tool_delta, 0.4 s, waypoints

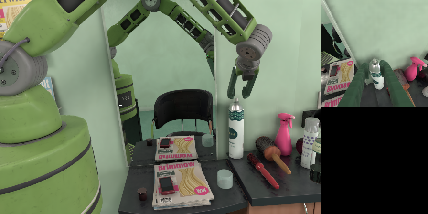R 301 235 886, 12 64 76, 99 1 -17, 32. Camera 567, -3 29 96, 100 10 0

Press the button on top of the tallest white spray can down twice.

R529501556500501500474
